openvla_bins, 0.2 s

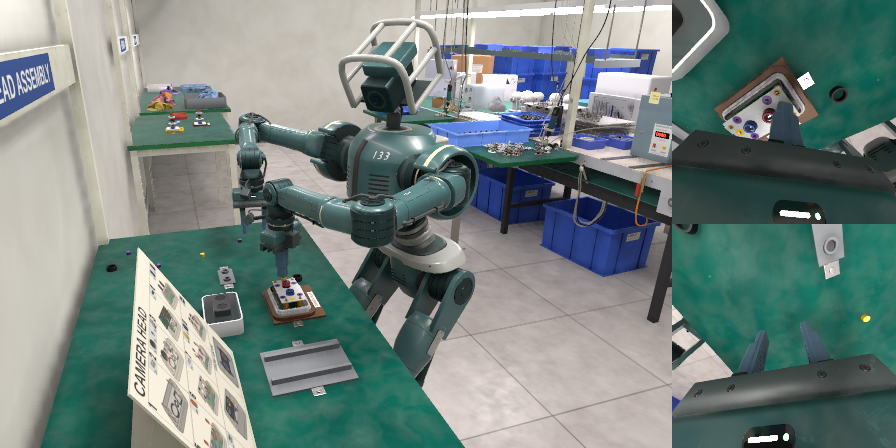R -236 13 1467, 0 93 37, -98 7 -18, 45. L -134 120 1265, 0 93 36, 49 -31 81, 0. Base. Camera 1434, 0 -93 -36

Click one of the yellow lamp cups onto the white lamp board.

128 128 128 128 128 128 105 128 133 130 128 128 128 0 128 128 128
